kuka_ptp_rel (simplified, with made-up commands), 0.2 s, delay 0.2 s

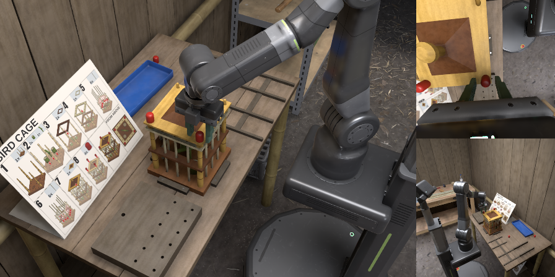R joints -44 19 98 0 64 -46, 387 225 206, 0 0 -100, -100 1 0, 42. Torso joints 466. Base. Camera 10 929 1081, 30 -60 -75, -89 -45 0

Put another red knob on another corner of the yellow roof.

PTP_REL {A1 0.06, A2 -1.52, A3 -1.86, A4 0.00, A5 3.38, A6 -0.06}
